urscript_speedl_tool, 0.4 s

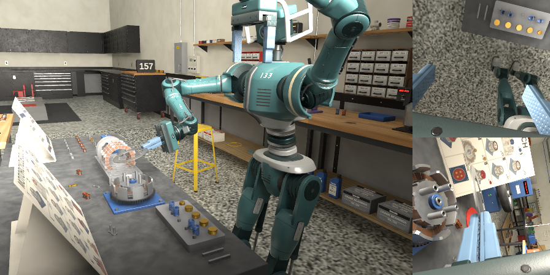R -210 303 1100, -72 25 -65, -26 -96 -9, 1. L 103 -6 768, 0 100 0, -46 0 89, 110. Base. Camera 1355, 0 23 97, 100 -1 0

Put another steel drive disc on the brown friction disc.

speedl(in_tool([0.036, -0.081, 0.042, -0.07, 0.03, -0.21]), a=5) # right
rq_move(254) # right
speedl(in_tool([0.000, 0.000, 0.000, 0.00, 0.00, 0.00]), a=5) # left
rq_move(0) # left
set_base([0.000, 0.000, 0.000])
